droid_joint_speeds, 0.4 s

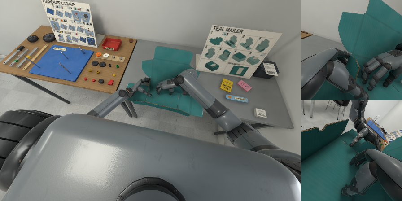R joints 25 30 -45 99 64 -66 -45, 469 -14 819, 0 0 -100, -2 100 0, 70, tips 17 7 125, 27 89 126, 6 99 125, -17 94 121. L joints -12 34 -25 108 87 -14 -1, 475 99 839, 20 -87 -46, -97 -12 -20, 96, tips 26 9 123, 30 -113 120, 6 -103 125, -18 -106 122. Torso joints 723. Base. Head 12 66. Camera 103 14 1455, 41 9 -91, 21 -98 0

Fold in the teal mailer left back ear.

[0.06, -0.02, 0.00, -0.07, 0.05, -0.03, -0.06, 0.25, 0.000, -0.039, 0.001, 0.001, 0.024, -0.002, 0.000, 0.004, -0.002, 0.000, 0.000, 0.000, -0.01, -0.05, 0.06, -0.04, 0.44, -0.05, -0.56, 0.10, 0.000, 0.000, 0.000, 0.000, 0.002, 0.000, 0.000, 0.000, 0.000, 0.000, 0.000, 0.000, 0.002, 0.000, 0.000, 0.000, 0.00, 0.00]
